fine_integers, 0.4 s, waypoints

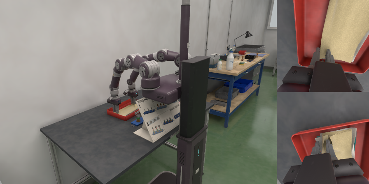R 547 -124 31, 0 -10 -100, -100 -9 1, 22. L 532 110 31, 0 0 -100, -100 -9 0, 22. Base. Camera -695 1052 761, 66 -67 -34, -72 -70 -4
54659,-12404,3086,22713,-20661,1003,2245,53162,11035,3118,-23130,21239,29,2221,0,0,0

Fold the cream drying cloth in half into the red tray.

55652,-12279,3086,22700,-20797,952,2244,54010,11022,3318,-23160,21249,118,2222,0,0,0
